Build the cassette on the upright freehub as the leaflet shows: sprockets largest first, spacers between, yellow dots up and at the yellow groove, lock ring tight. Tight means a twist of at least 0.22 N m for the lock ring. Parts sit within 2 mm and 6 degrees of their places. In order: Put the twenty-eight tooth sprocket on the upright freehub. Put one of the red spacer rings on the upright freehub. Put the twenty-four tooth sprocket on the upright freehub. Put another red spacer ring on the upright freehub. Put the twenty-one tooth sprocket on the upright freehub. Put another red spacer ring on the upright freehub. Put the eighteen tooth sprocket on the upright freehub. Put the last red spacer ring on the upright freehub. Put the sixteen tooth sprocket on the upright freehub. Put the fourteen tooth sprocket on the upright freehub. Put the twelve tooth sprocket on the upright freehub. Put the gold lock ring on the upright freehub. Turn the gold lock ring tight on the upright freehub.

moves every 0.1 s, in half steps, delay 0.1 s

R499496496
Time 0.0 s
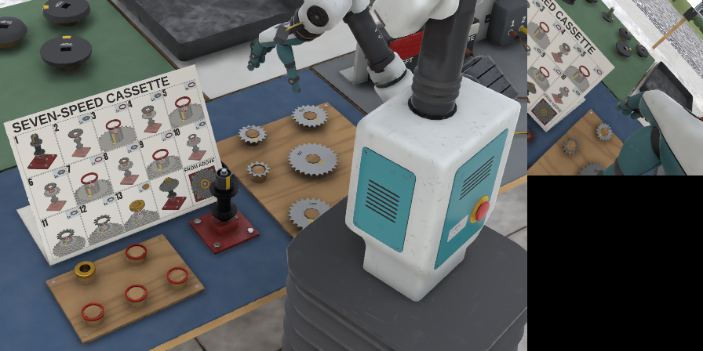C540 R515745617500600500427500568096t515488623i521606624m504606625r487607622l472604602e586753594

hold
Ri501500500r500489501l500498501
Ri502500500m501500500r500458494l502476507
Rm502500500r502437467l506446496
Rm502500500r503452448l507440467
Ri501500500l505464455
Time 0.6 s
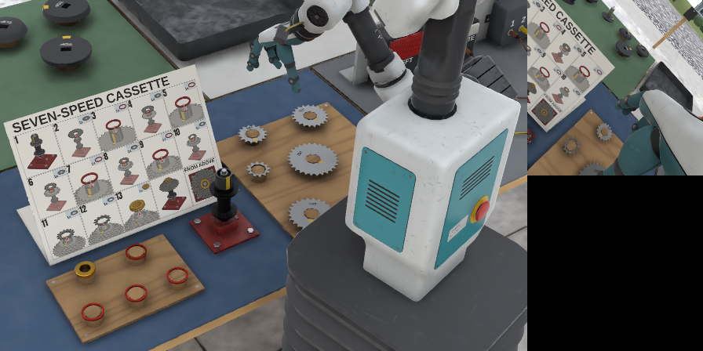C540 R515745616500600500427500568096t515488623i523605624m505606625r489548600l476560604e586753594

Rl501491466
Rl500501486
Rr500500498l500501496
Rr500500496l500501497 B498500504
Rr500500498l500500498 B492500515
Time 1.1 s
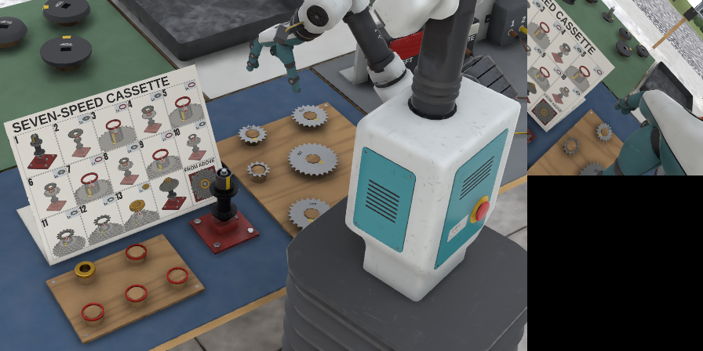C540 R515745616500600500427500568096t515488623i524605624m506606625r490540569l479539561e586753594

Rr500500498 B484500531
B476500545
B470500556
Rr500500499 B466499565
R501498498 B463499571
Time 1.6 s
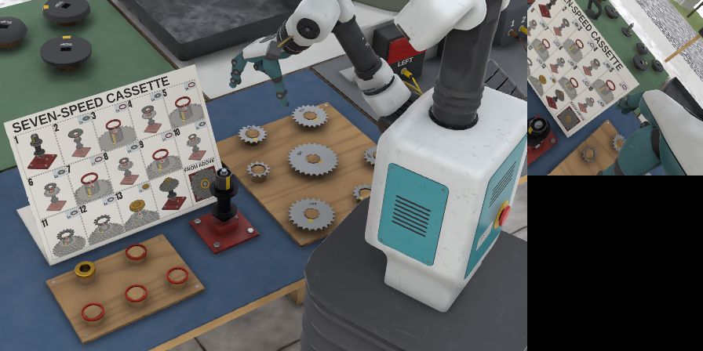C540 R506744600500600500417500556096t515488623i524605624m506606625r490540567l478539559e581753590

B462499572
B464499569
B467498564
B471499554
B477500544
